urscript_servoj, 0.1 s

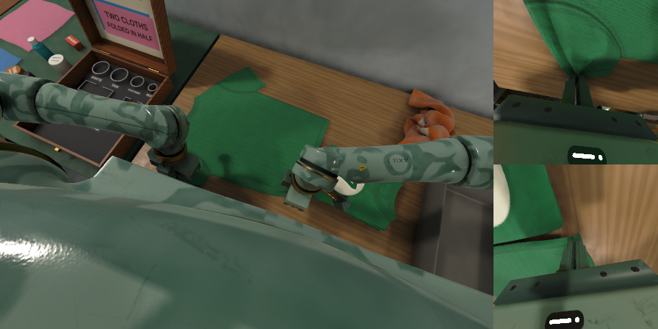R joints 77 21 -113 121 -150 91 -5, 285 -58 15, 1 0 -100, -100 6 -1, 4. L joints 50 63 -88 136 91 -100 103, 209 245 23, -26 2 -96, -5 -100 0, 5. Torso joints 324. Base. Head 20 69. Camera 123 19 554, 34 12 -93, 34 -94 0
servoj([1.3487, 0.3627, -1.9687, 2.1091, -2.6168, 1.5834, -0.0929]) # right
rq_move(246) # right
servoj([0.8782, 1.1016, -1.5360, 2.3695, 1.5940, -1.7460, 1.7899]) # left
rq_move(243) # left
set_torso([0.324])
set_base([0.000, 0.000, 0.0000])
set_head([0.3513, 1.1988])

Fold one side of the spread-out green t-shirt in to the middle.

servoj([1.3517, 0.3636, -1.9659, 2.1137, -2.6062, 1.5881, -0.0958]) # right
rq_move(241) # right
servoj([0.9075, 1.0947, -1.5312, 2.3641, 1.6552, -1.7716, 1.7955]) # left
rq_move(240) # left
set_base([0.000, 0.000, -0.0001])
